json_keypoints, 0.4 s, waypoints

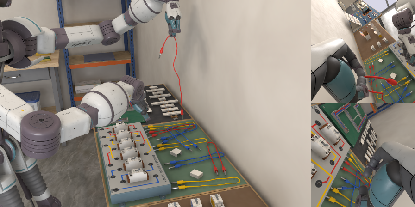R 602 192 192, 38 25 -89, -43 90 7, 11, tips 24 35 133, 26 80 135, 8 54 92. L 683 423 518, 1 -3 -100, -47 88 -4, 0, tips 25 -49 133, 28 -65 135, 8 -56 79. Base. Camera 1005 -1167 843, -24 89 -38, 97 24 -4
{"right": {"points": [556.8, 162.0, 298.9, 609.2, 178.0, 191.0, 595.7, 206.2, 193.2], "thumb": [24.1, 35.4, 133.4], "index": [26.0, 80.4, 135.2], "middle": [8.4, 53.9, 92.4]}, "left": {"points": [681.2, 427.4, 637.6, 677.9, 432.2, 517.3, 687.4, 414.6, 518.0], "thumb": [24.6, -49.4, 133.5], "index": [27.8, -64.9, 135.3], "middle": [8.5, -56.1, 78.8]}, "base": [0.0, 0.0, 0.000]}

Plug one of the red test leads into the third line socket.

{"right": {"points": [556.5, 161.7, 298.9, 608.9, 177.6, 191.0, 595.3, 206.0, 193.2], "thumb": [24.1, 35.2, 133.5], "index": [26.3, 80.7, 135.5], "middle": [8.4, 54.5, 93.0]}, "left": {"points": [681.2, 427.4, 637.8, 677.9, 432.1, 517.5, 687.3, 414.5, 518.2], "thumb": [27.7, -72.1, 118.9], "index": [32.8, -43.9, 119.9], "middle": [8.5, -56.2, 78.9]}, "base": [0.1, 0.1, 0.000]}
